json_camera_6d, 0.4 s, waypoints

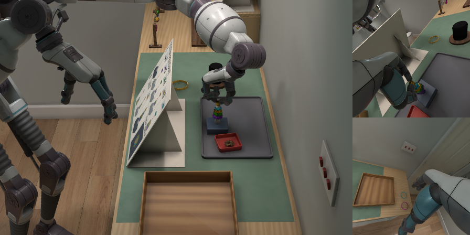R -218 -28 1349, 2 83 56, 85 28 -44, 119, tips 21 -14 152, 30 130 154, 6 130 155. L 141 -49 1905, 1 84 55, 86 27 -43, 2, tips 25 -41 133, 27 -71 135, 9 -56 78. Base. Camera 1150, -2 -83 -56
{"right": {"position": [-0.218, -0.028, 1.349], "rotation": [0.522, -0.487, 0.701, 0.853, 0.279, -0.442], "gripper": 0.119, "thumb": [0.021, -0.014, 0.152], "index": [0.030, 0.130, 0.154], "middle": [0.006, 0.130, 0.155]}, "left": {"position": [0.141, -0.049, 1.905], "rotation": [0.502, -0.479, 0.720, 0.865, 0.265, -0.427], "gripper": 0.002, "thumb": [0.025, -0.041, 0.133], "index": [0.027, -0.071, 0.135], "middle": [0.009, -0.056, 0.078]}, "base": [0.000, 0.000, 0.000]}

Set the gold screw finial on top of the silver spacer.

{"right": {"position": [-0.217, -0.028, 1.349], "rotation": [0.522, -0.487, 0.700, 0.853, 0.279, -0.441], "gripper": 0.119, "thumb": [0.021, -0.014, 0.152], "index": [0.030, 0.130, 0.154], "middle": [0.006, 0.130, 0.155]}, "left": {"position": [0.142, -0.048, 1.906], "rotation": [0.800, -0.350, 0.488, 0.600, 0.441, -0.667], "gripper": 0.000, "thumb": [0.025, -0.046, 0.131], "index": [0.029, -0.064, 0.132], "middle": [0.009, -0.056, 0.078]}, "base": [0.000, 0.000, 0.000]}
